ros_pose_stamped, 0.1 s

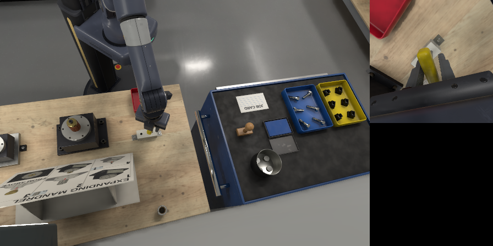R 452 -313 90, 0 -1 -100, 97 25 0, 30. Base. Camera 631 -583 936, -9 39 -92, 84 52 14
pose: {position: {x: 0.4520, y: -0.3128, z: 0.0903}, orientation: {x: 0.614, y: 0.789, z: -0.003, w: 0.001}}
gripper: {position: 0.0304}
base: {forward: 0.0000, left: 0.0000, turn_left: 0.000}

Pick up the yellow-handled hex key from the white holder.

pose: {position: {x: 0.4513, y: -0.3129, z: 0.0854}, orientation: {x: 0.614, y: 0.789, z: -0.003, w: 0.001}}
base: {forward: -0.0001, left: -0.0001, turn_left: 0.000}
